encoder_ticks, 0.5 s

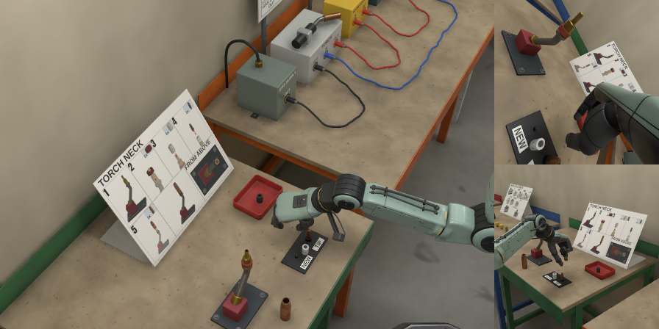R joints -17 -8 112 -11 -62 -11, 534 99 89, 17 -26 -95, 92 40 6, 17, tips 19 31 149, 20 82 150, 8 52 90, -13 48 80. Torso joints 774. Camera 101 1042 1434, 35 -59 -73, -87 -50 -2
1858,1960,3318,1922,1347,1924,17,19,31,149,20,82,150,8,52,90,-13,48,80,774

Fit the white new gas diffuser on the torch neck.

1772,1899,3325,1791,1340,2138,17,19,30,149,19,82,150,7,52,90,-13,48,79,774
